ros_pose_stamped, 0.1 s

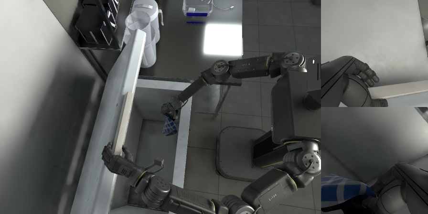R 635 -73 799, -20 0 -98, 98 0 -20, 0, tips 17 27 104, 18 41 105, 4 38 104, -10 34 100, -23 41 92. L 734 259 1368, 52 -70 -49, -76 -12 -64, 32, tips 13 -17 104, 18 -61 105, 3 -62 106, -10 -62 102, -23 -64 92. Camera 494 359 2041, 15 -36 -92, -98 -14 -10
right_pose: {position: {x: 0.6349, y: -0.0734, z: 0.7991}, orientation: {x: -0.703, y: -0.704, z: 0.072, w: 0.072}}
right_gripper: {position: 0.0000}
right_thumb: {thumb_x: 0.0166, thumb_y: 0.0270, thumb_z: 0.1041}
right_index: {index_x: 0.0179, index_y: 0.0409, index_z: 0.1051}
right_middle: {middle_x: 0.0036, middle_y: 0.0380, middle_z: 0.1042}
right_ring: {ring_x: -0.0098, ring_y: 0.0343, ring_z: 0.0998}
right_little: {little_x: -0.0232, little_y: 0.0412, little_z: 0.0919}
left_pose: {position: {x: 0.7337, y: 0.2594, z: 1.3676}, orientation: {x: 0.552, y: -0.663, z: 0.505, w: 0.024}}
left_gripper: {position: 0.0318}
left_thumb: {thumb_x: 0.0128, thumb_y: -0.0171, thumb_z: 0.1038}
left_index: {index_x: 0.0176, index_y: -0.0611, index_z: 0.1050}
left_middle: {middle_x: 0.0032, middle_y: -0.0619, middle_z: 0.1056}
left_ring: {ring_x: -0.0104, ring_y: -0.0621, ring_z: 0.1022}
left_little: {little_x: -0.0232, little_y: -0.0639, little_z: 0.0919}

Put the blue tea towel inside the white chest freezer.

right_pose: {position: {x: 0.6347, y: -0.0733, z: 0.7995}, orientation: {x: -0.703, y: -0.704, z: 0.072, w: 0.072}}
right_gripper: {position: 0.0104}
right_thumb: {thumb_x: 0.0131, thumb_y: 0.0237, thumb_z: 0.1041}
right_index: {index_x: 0.0179, index_y: 0.0572, index_z: 0.1056}
right_middle: {middle_x: 0.0036, middle_y: 0.0540, middle_z: 0.1052}
right_ring: {ring_x: -0.0109, ring_y: 0.0579, ring_z: 0.1030}
right_little: {little_x: -0.0237, little_y: 0.0590, little_z: 0.0925}
left_pose: {position: {x: 0.7332, y: 0.2597, z: 1.3679}, orientation: {x: 0.552, y: -0.664, z: 0.504, w: 0.024}}
left_gripper: {position: 0.0309}
left_thumb: {thumb_x: 0.0128, thumb_y: -0.0189, thumb_z: 0.1042}
left_index: {index_x: 0.0176, index_y: -0.0613, index_z: 0.1050}
left_middle: {middle_x: 0.0032, middle_y: -0.0621, middle_z: 0.1056}
left_ring: {ring_x: -0.0104, ring_y: -0.0619, ring_z: 0.1022}
left_little: {little_x: -0.0231, little_y: -0.0637, little_z: 0.0919}
